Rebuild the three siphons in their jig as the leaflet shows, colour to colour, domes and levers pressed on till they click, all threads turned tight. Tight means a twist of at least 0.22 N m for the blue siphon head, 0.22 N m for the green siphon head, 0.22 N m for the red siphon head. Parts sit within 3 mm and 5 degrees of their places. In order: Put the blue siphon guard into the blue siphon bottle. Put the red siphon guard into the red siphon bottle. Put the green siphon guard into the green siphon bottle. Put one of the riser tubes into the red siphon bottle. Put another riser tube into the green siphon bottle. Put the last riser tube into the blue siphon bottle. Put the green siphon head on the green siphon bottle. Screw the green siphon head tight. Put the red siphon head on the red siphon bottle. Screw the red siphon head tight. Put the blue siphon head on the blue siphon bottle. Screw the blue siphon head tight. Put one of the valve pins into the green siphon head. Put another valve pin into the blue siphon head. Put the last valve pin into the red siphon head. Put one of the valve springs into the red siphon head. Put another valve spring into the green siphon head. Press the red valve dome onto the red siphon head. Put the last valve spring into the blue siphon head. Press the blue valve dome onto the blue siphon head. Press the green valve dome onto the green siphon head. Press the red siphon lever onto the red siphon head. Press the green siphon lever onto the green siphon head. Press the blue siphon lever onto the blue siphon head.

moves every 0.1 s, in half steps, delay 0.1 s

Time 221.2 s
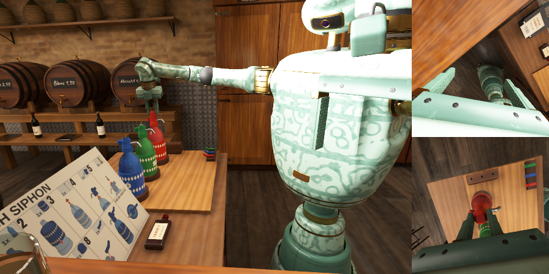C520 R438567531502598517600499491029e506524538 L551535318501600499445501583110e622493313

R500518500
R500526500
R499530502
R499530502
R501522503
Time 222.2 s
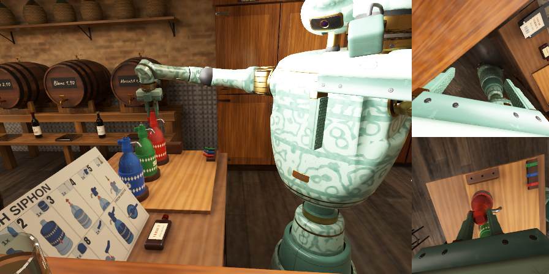C520 R438569532502598517600500491029e507525538 L551535318501600499445501583110e622493313

hold
hold
hold
R502500501
R503504499
R503502499
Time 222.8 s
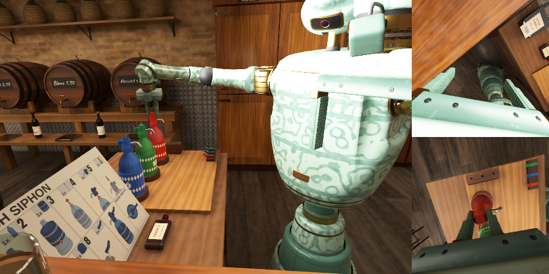C520 R438569532502598517600500491029e507525538 L551535318501600499445501583110e622493313

R500502500500500500515
hold
hold
hold
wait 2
R502486501
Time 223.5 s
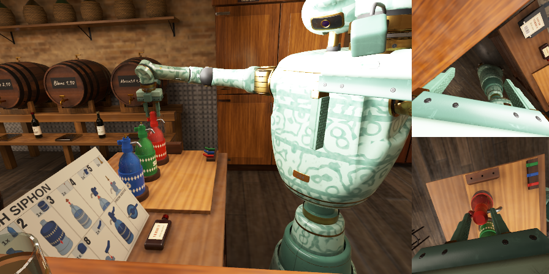C520 R438569531502598517600500491044e507525538 L551535318501600499444501583110e622493313

R502470501
R503456499
R503454499
R500464500
R500476500
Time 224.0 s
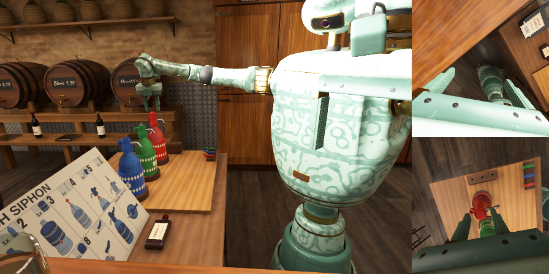C520 R438562531501598517600500491044e506523538 L551535318501600499445501583110e622493313

R500486500
hold
hold
hold
L500500523
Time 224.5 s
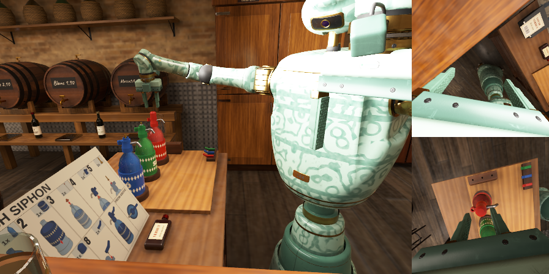C520 R438558531502598518600500491044e505522537 L551535318501600499445501583110e622493313

L499500546
L497498564
L496498573
L498498561
L499498540
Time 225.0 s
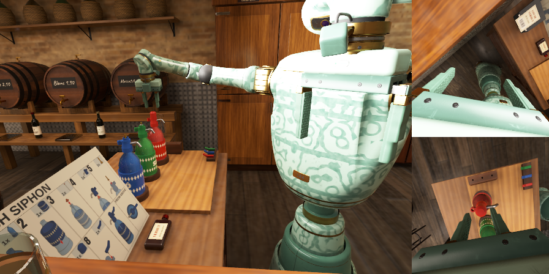C520 R438558531502598518600500491044e505522537 L550535332501600499445501583110e620490315

L500500519
hold
hold
hold
B501500500
B505501500
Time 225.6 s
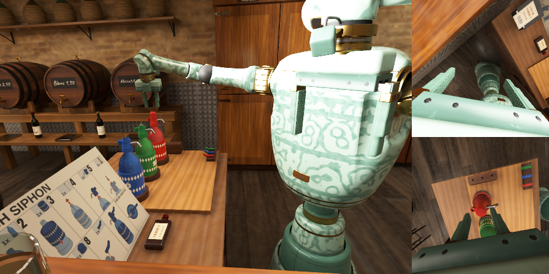C520 R438558531502598518600500491044e505522537 L550535335501600499444501583110e619489316

B511503500
L499500497 B517505500
B521506500
B524507501
B525507501
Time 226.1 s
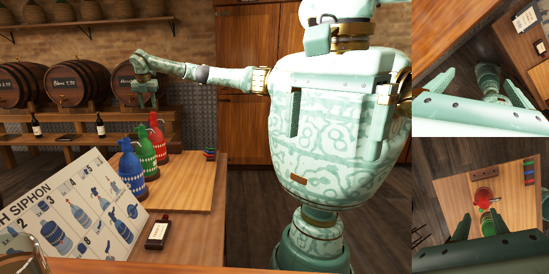C520 R433558526502598518600500491044e501522532 L546535330501600499444501583110e615489310

B526507500
B525506500
B522506500
B517505501
B512503500
